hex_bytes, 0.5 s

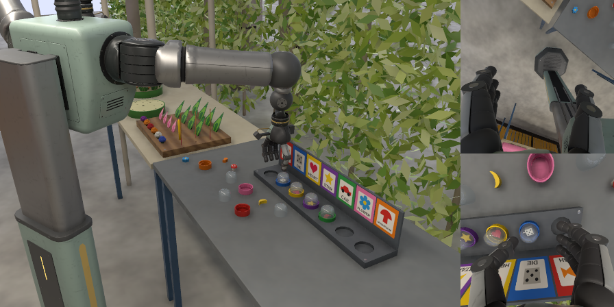R 156 677 1359, -2 100 3, -43 -4 90, 64, tips 0 -42 145, 23 40 147, 0 40 146, -23 40 146. L -495 321 1504, 0 100 -1, 83 -1 -56, 126, tips 0 76 145, 23 -74 147, 0 -74 147, -23 -74 147. Base. Camera 780, -1 43 90, 100 2 0

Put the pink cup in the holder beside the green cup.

92A82D8218008008007D8800800800800800800800800800800800800800800800800800800000800800800800800800800800800800800800800800800
